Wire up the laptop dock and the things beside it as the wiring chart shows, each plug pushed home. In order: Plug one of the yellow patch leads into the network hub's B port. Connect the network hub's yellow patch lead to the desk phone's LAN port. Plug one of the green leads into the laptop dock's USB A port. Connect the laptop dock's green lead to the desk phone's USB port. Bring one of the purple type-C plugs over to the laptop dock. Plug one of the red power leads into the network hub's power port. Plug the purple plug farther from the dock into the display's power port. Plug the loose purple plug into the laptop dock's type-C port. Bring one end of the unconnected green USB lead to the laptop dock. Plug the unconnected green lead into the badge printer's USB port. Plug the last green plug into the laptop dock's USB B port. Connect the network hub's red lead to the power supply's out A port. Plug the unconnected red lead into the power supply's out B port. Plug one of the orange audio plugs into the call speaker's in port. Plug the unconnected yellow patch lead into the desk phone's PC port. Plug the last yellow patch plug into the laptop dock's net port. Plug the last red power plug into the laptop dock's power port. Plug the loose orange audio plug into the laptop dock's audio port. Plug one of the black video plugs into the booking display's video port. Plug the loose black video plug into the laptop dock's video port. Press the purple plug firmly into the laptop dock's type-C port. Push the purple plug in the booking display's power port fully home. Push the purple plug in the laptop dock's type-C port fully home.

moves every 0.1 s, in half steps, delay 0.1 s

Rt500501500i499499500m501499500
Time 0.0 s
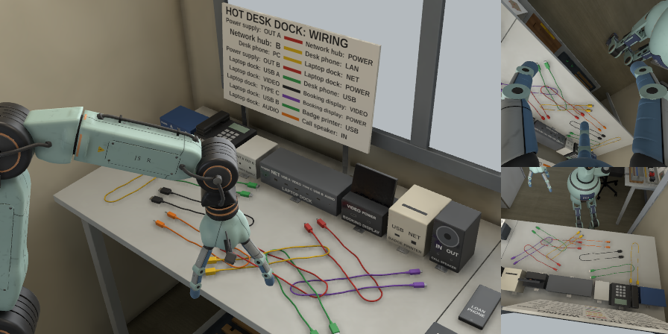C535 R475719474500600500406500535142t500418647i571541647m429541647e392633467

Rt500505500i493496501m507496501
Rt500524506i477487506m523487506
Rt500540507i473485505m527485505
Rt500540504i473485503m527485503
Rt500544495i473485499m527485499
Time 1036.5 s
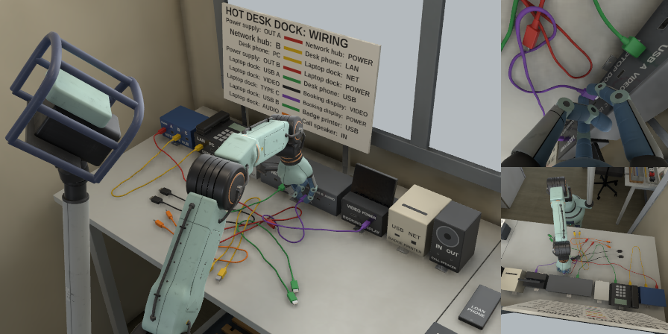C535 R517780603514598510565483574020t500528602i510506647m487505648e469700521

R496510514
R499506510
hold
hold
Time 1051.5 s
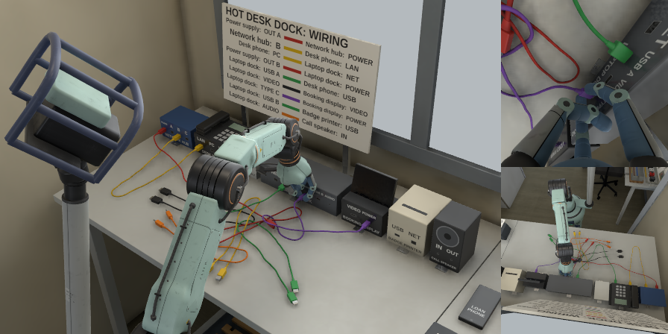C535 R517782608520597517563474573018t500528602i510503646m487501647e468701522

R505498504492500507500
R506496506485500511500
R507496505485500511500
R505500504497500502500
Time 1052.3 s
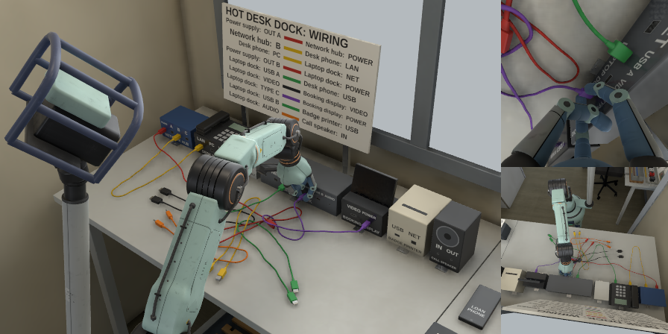C535 R518782608520596518563474573018t500528602i510503646m487501647e468700522

R505498504497500502500
R506498503494500506500
R505498501494500506500
hold
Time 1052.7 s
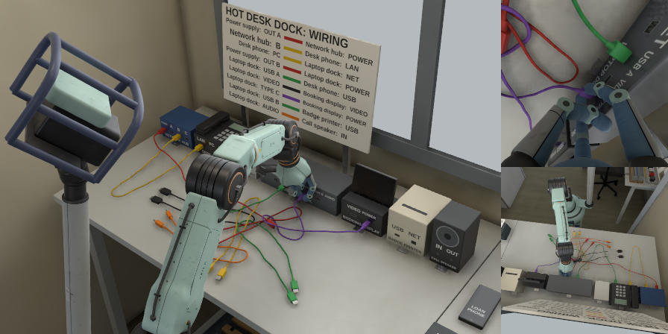C535 R518782608519597518563474573018t500528602i510503646m487500647e468701522

R504500502
hold
hold
hold
R505500504497500502500
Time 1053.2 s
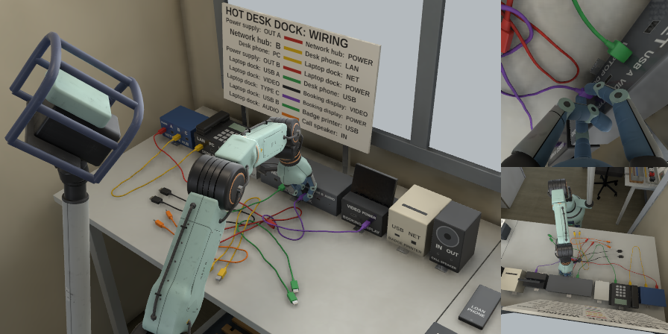C535 R518782608518597516563476574018t500528602i510503646m487501647e469701523

R505498504493500504500
R505498504492500507500
R504498502494500506500
R504502502502500499500
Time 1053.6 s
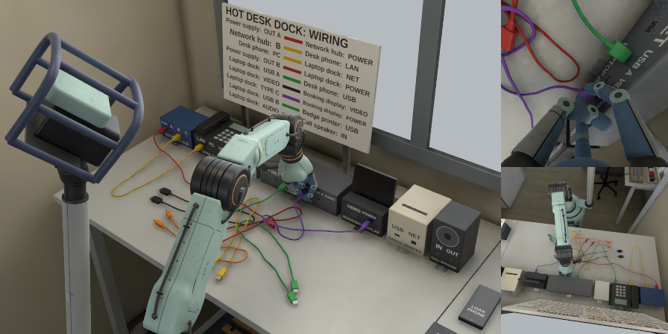C535 R518781609514598511564482575018t500528602i510503646m487501647e470704525

R503504501510500489500
R501504502517500485500
R501504502516500488500
R504502502503500498500
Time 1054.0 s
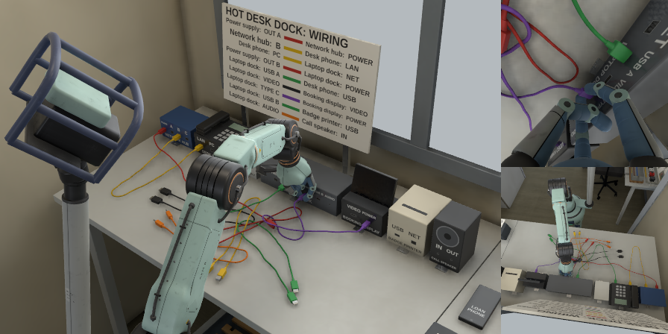C535 R517782608521596519562472573018t500528602i510503646m487500647e468701522

R506498506491500508500
R506496506485500511500
R507496505487500510500
R505500504498500501500
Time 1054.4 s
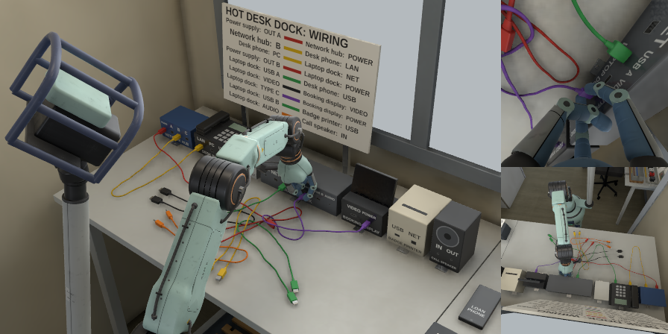C535 R518781609516598513564480575018t500528602i510503646m487500647e469703524

R504504502509500492500
R503504501516500488500
R503506501516500488500
R504502502506500494500
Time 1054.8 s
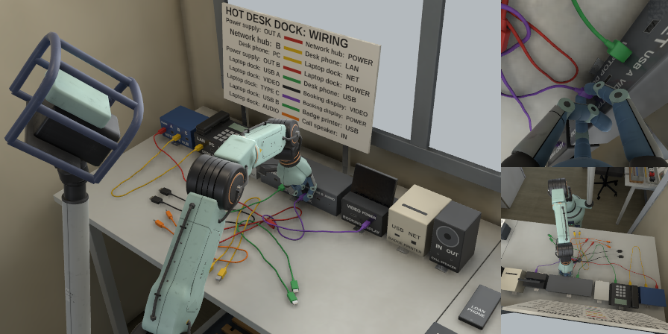C535 R518782609520596519562472573018t500528602i510502646m487500647e468701522

R505498504497500502500
R505500504494500506500
R505498504494500506500
hold
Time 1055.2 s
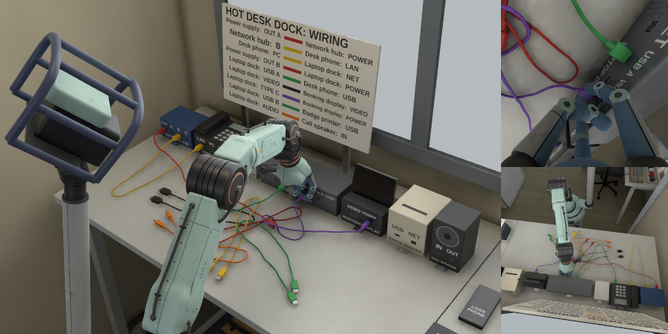C535 R518782609519597517563475574018t500528602i510503646m487500647e468701522

hold
hold
hold
hold
R505500504497498502500
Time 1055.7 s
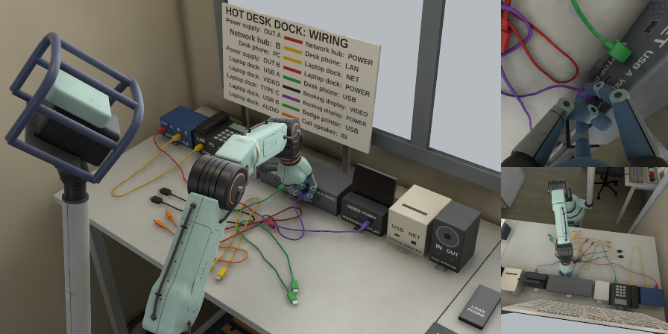C535 R518782609518597516563476574018t500528602i510503646m487500647e469702523

R506498503493496504500
R506498503494496506500
R504500502496496505500
R503502501502494496500
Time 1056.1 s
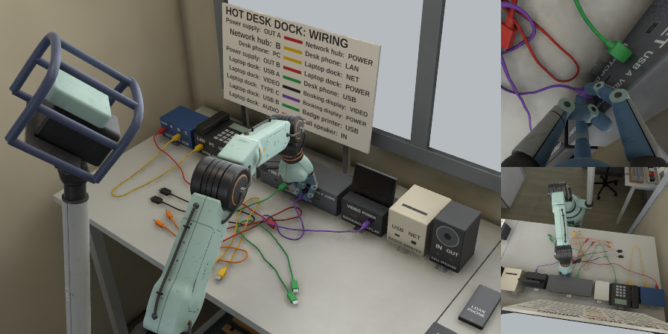C535 R518781609514598513562481576018t500528602i510503646m487500647e470704525

R503504501512494488500
R503504501517496485500
R503504501516498488500
R504500502505500497500
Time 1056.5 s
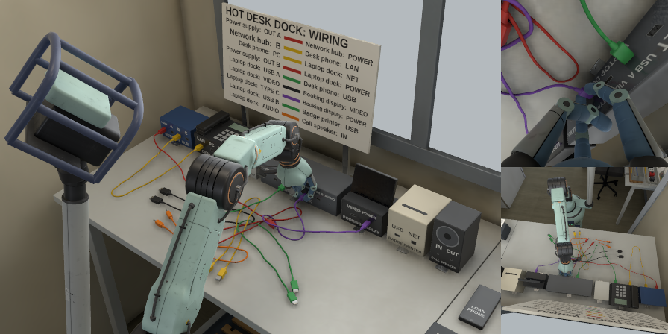C535 R518782608521596521557471577018t500528602i510503646m487500647e468700521

R505498504492500507500
R506496506485500511500
R506496506487500510500
R505500504500500500500
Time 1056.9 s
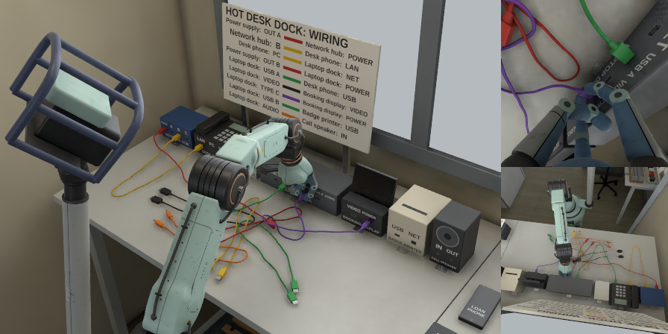C535 R518781609516598515559478578018t500528602i510502646m487500647e469702523

R503504501511500491500
R501504502516500488500
R501506502516500488500
R504502502508500493500
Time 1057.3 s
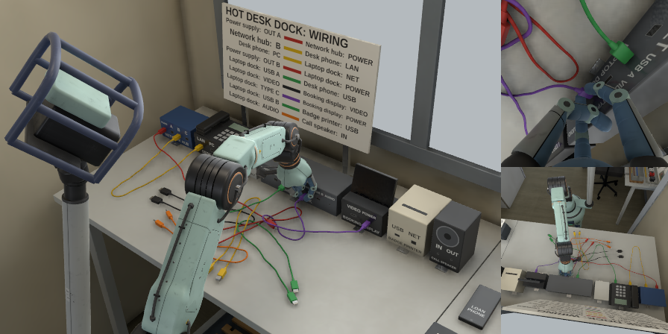C535 R518782609521595522557470576018t500528602i510502646m488500647e468699521

R505498504497500502500
R505498504492500507500
R505498504494500506500
hold
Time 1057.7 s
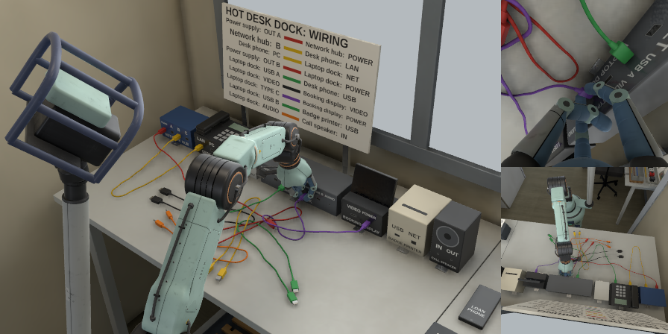C535 R518782608520596520558472577018t500528602i510502646m488500647e468699521

hold
hold
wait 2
R505500504497500502500
R505498504493500504500
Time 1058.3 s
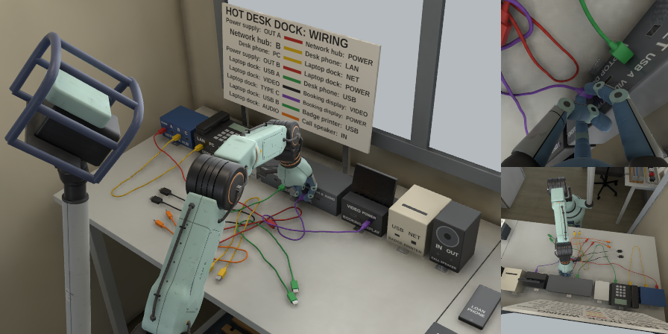C535 R518782609519596519558473577018t500528602i510502646m488500647e468700521

R505498504492500507500
R505498504494500506500
R504500502503500498500
R503504501512500488500
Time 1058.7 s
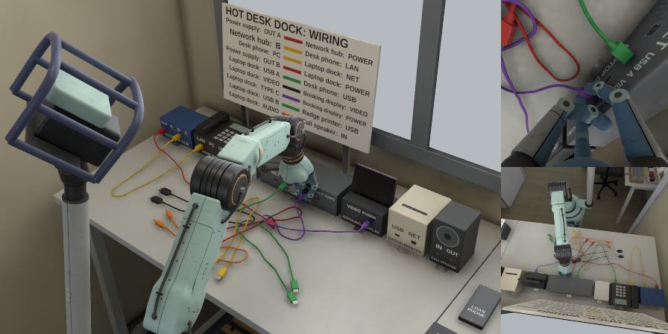C535 R518781609515598515559479578018t500528602i510502646m488500647e470703524

R501504502515500486500
R501504502515500489500
R504502502503500498500
R505498504492500507500
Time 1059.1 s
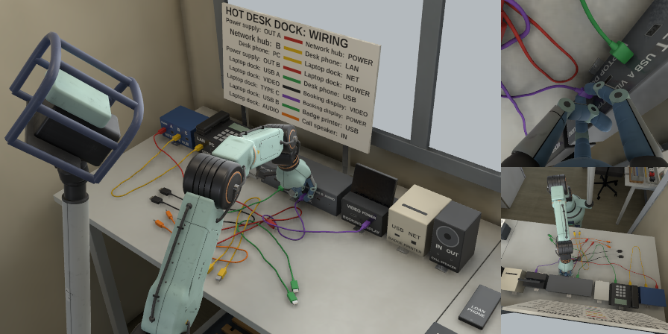C535 R518782608523595523557468576018t500528602i510503646m488500647e467698520

R506496506485500511500
R506496506485500511500
R505500504497500502500
R504504502511500491500
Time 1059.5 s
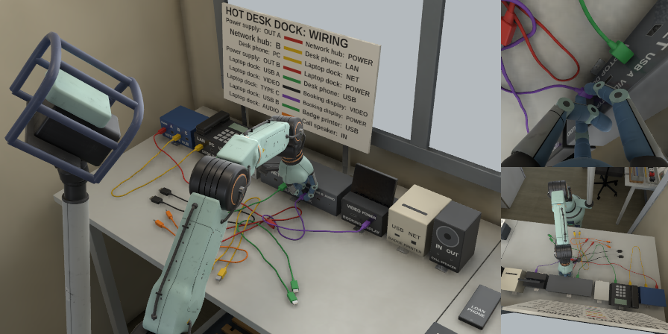C535 R518781609516598515559479578018t500528602i510502646m488500647e470703524

R501504502518500487500
R501504502516500488500
R504502502504500495500
R505500504497500502500
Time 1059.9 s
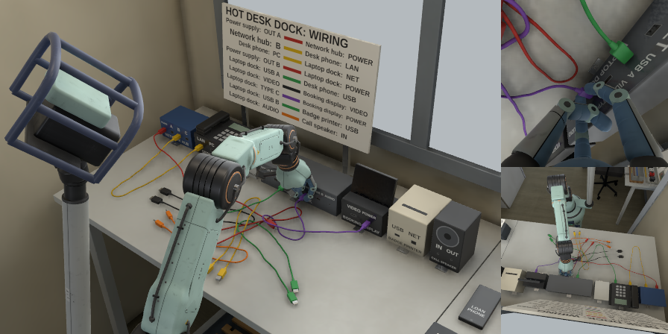C535 R518782608523594524557467575018t500528602i510502646m488500647e467698519

R506498506494500506500
R505498504494500506500
hold
hold
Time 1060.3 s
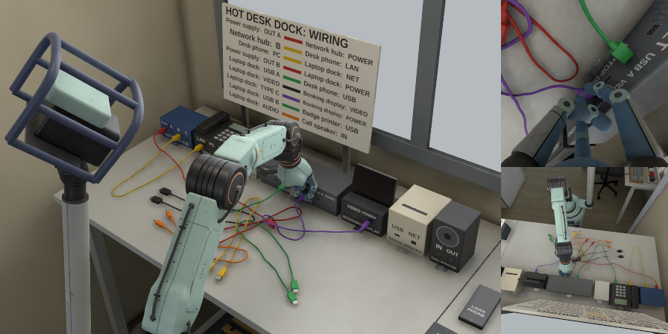C535 R518782609519596520558473577018t500528602i510502646m488500647e468700521

hold
hold
hold
R505498504497500502500
R505498504493500504500
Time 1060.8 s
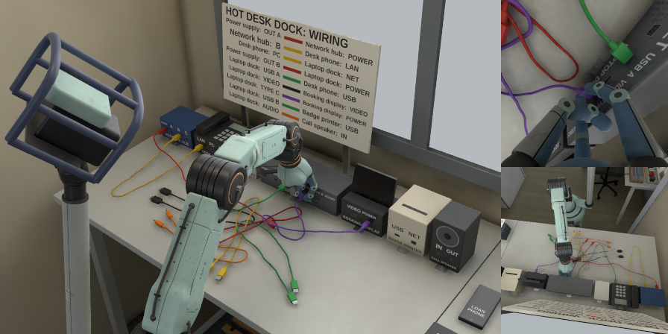C535 R518782609519596519558473577018t500528602i510502646m488500647e468700521

R505498504492500507500
R505498504494500506500
R504500502503500498500
R503504501511500491500
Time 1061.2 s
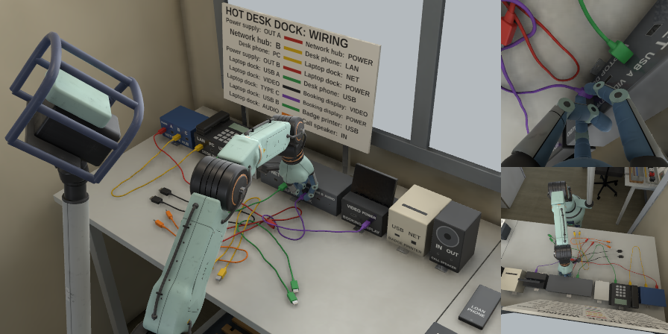C535 R518781609515598515559479578018t500528602i510502646m488500647e470703524

R501504502515500486500
R502506503514500487500
R504500502503500498500
R505496504492500507500
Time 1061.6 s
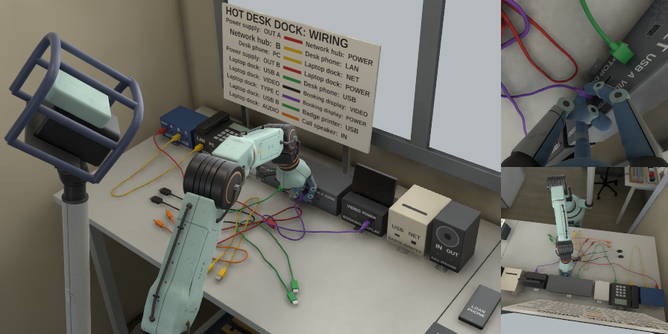C535 R518782609523595523557468576018t500528602i510503646m488500647e467698520

R506496506485500511500
R506498506485500511500
R505500504498500501500
R504502502511500491500
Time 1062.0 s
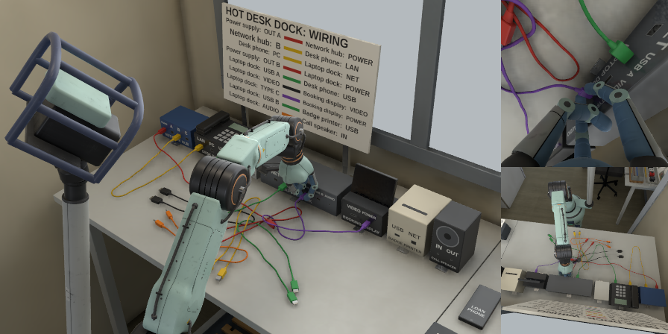C535 R518782609516598515559479578018t500528602i510502646m488500647e470703524

R501504502516500488500
R501506502515500489500
R504502502506500494500
R505498504497500502500
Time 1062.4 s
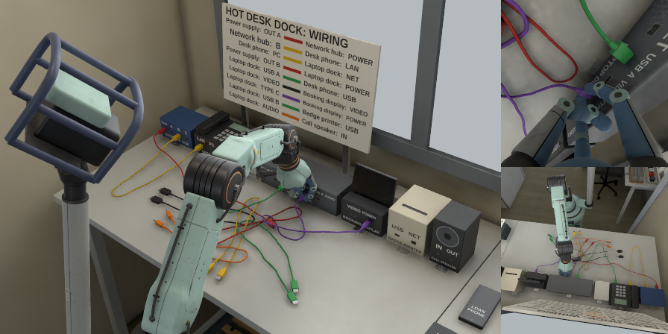C535 R518782609523594524557467575018t500528602i510503646m488500647e467698520

R505498504494500506500
R505498504494500506500
hold
hold
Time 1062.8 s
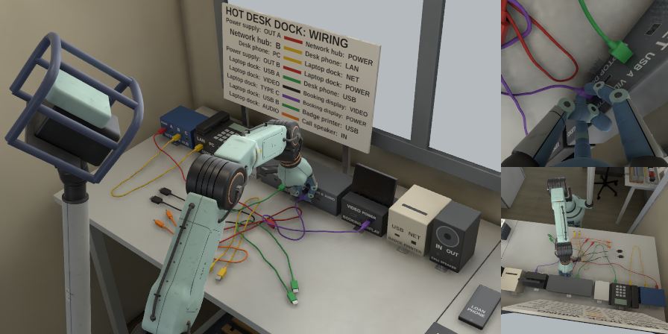C535 R518782609519596519558473577018t500528602i510502646m488500647e468700521

hold
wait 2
R504498502497500502500
R505498504494500506500
R505498504492500507500
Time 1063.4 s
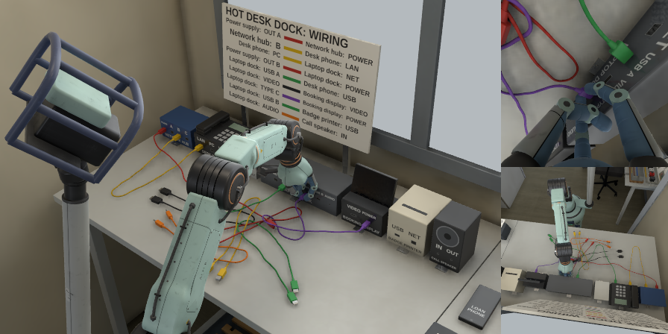C535 R518782609518597518558474577018t500528602i510503646m488500647e469701522

hold
R504500502502500496500
R501502502511500491500
R501504502516500488500
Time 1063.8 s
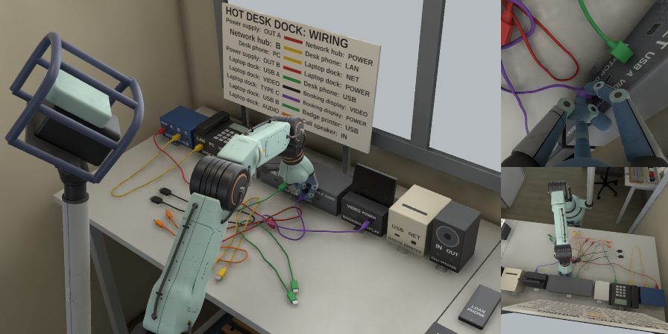C535 R518782609516597516559478578018t500528602i511502646m488500647e469703524

R501504502514500487500
R505500504502500496500
R506498506492500507500
R506496506486500513500
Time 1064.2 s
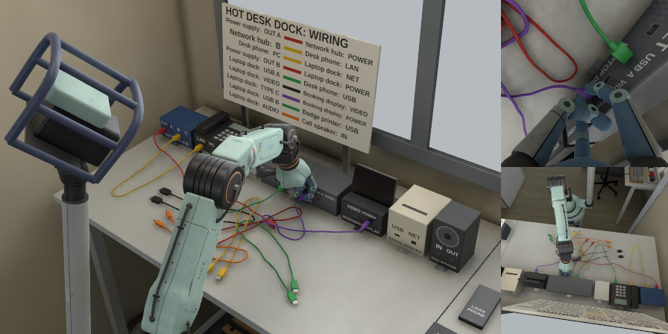C535 R518782609522595522557469576018t500528602i510503646m487500647e468699520

R506496506486500513500
R505500504497500502500
R504504502511500491500
R501504502517500485500
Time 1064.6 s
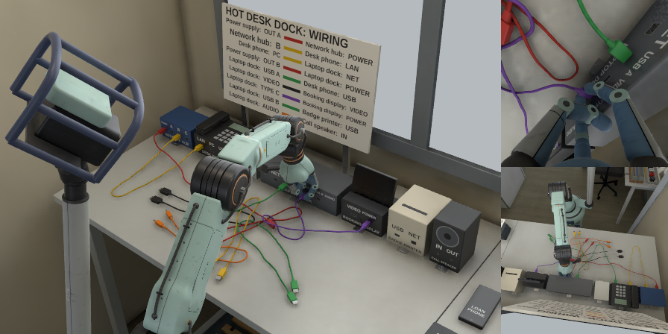C535 R518781609516598515559478578018t500528602i510502646m488500647e470703524

R501504502515500486500
R504502502506500494500
R505498504497500502500
R505498504494500506500
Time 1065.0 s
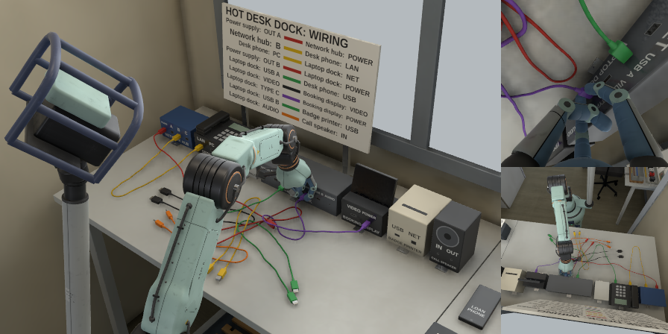C535 R518782609523594524557467576018t500528602i510503646m488500647e467698520

R505498504494500506500
hold
hold
R504498502500500500500
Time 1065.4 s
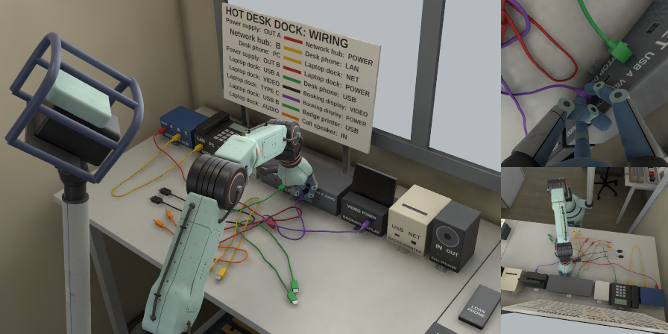C535 R518782609519596519558473577018t500528602i510503646m487500647e468700522

hold
hold
R505500504497500502500
R505498504494500506500
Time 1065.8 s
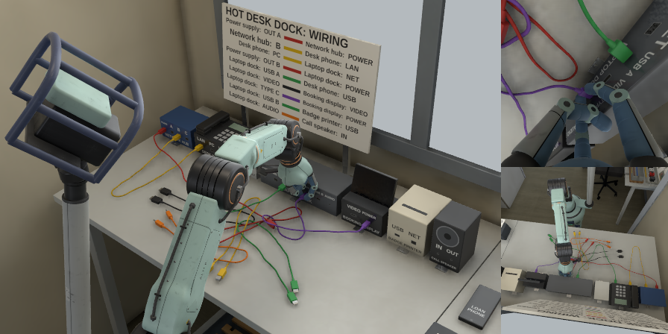C535 R518782609519596519558473577018t500528602i510503646m488500647e469701522

R505498504492500507500
R505498504494500506500
R504500502503500498500
R503504501512500488500
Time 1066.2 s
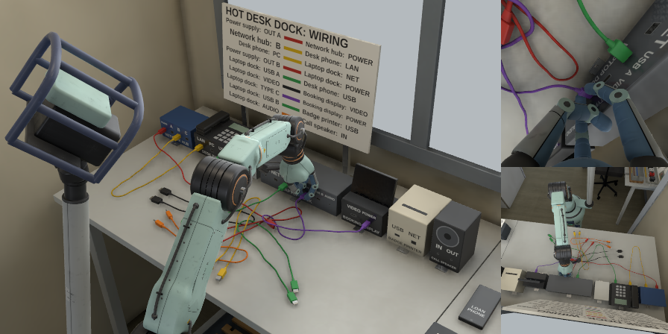C535 R519781609515598514559480578018t500528602i510503646m487500647e470704525

R501504502517500485500
R502504503515500486500
R505500504503500498500
R506498506491500508500
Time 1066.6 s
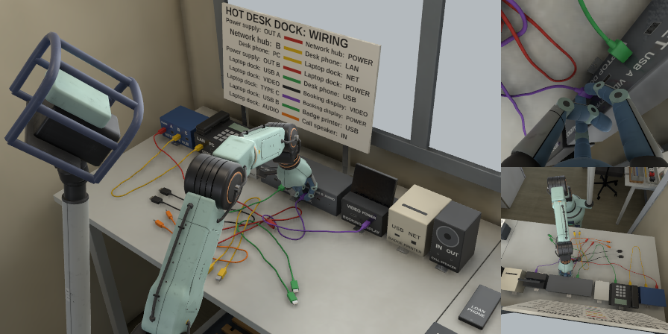C535 R518782609523594523557467575018t500528602i510502646m487500647e467698520

R506496506485500514500
R506496506486500513500
R505500504498500501500
R502502503510500489500
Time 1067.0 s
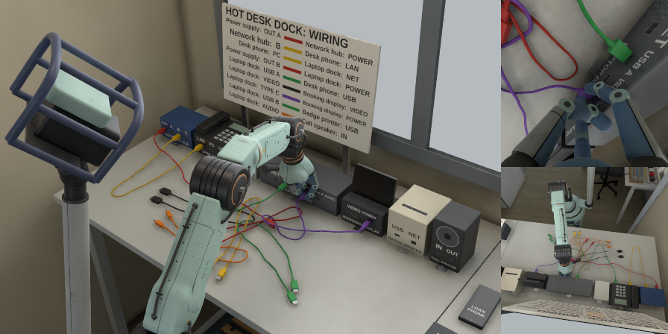C535 R519781609515598515559479578018t500528602i510502646m487500647e470704524

R501504502515500486500
R502504503516500488500
R504502502507500496500
R505500504497500502500
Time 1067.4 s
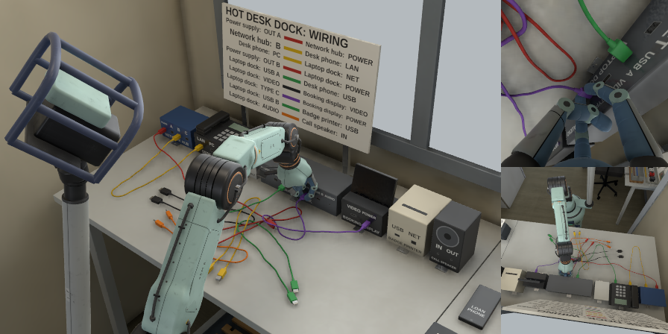C535 R519782609523595523557468575018t500528602i510502646m487499647e468699520

R506498506493500504500
R503498505494500506500
hold
hold
